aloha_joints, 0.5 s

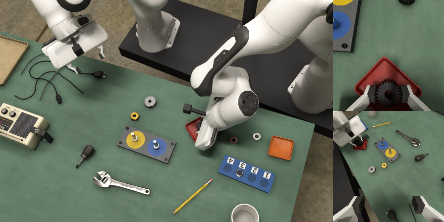R joints -19 -35 6 155 50 62 86, 442 -338 234, 27 59 -77, 84 -53 -11, 80. L joints 18 5 26 148 80 16 66, 409 54 33, 8 -50 -86, -99 -16 0, 39. Camera 856 296 1158, -35 -30 -89, -47 87 -11
[0.317, 0.083, 0.445, 2.586, 1.397, 0.285, 1.155, 0.48, -0.325, -0.611, 0.113, 2.708, 0.880, 1.078, 1.497, 1.00]

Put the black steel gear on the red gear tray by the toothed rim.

[0.315, 0.122, 0.447, 2.572, 1.463, 0.268, 1.079, 0.61, -0.325, -0.611, 0.112, 2.708, 0.880, 1.078, 1.497, 1.00]
